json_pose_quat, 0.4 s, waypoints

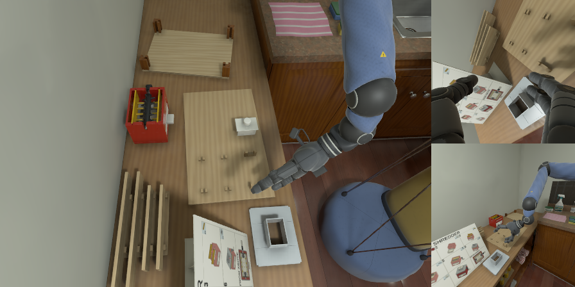R 780 -67 167, 73 14 -67, -60 -34 -72, 103, tips 0 -64 177, 15 62 178, -15 62 178. Base. Camera 983 169 843, -11 -50 -86, -98 18 2
{"arm": {"position": [0.780, -0.067, 0.167], "rotation": [0.282, -0.763, 0.502, -0.293], "gripper": 0.103, "thumb": [0.000, -0.064, 0.177], "index": [0.015, 0.062, 0.178], "middle": [-0.015, 0.062, 0.178]}, "base": [0.000, 0.000, 0.000]}

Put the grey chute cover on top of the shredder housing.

{"arm": {"position": [0.748, -0.002, 0.145], "rotation": [0.121, -0.895, 0.264, -0.340], "gripper": 0.104, "middle": [-0.015, 0.063, 0.178]}, "base": [0.000, 0.000, -0.001]}
